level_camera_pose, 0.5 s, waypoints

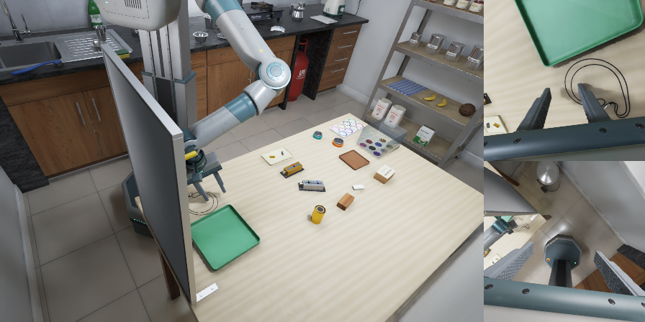R -466 146 703, 0 100 0, -95 0 31, 128. L -42 760 670, 32 94 12, -88 34 -34, 56. Camera 796, 5 67 74, 100 -7 0
R384536426500600500405500531128 L489690417532594512412534466056

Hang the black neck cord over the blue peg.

L492692417532594512412534468016
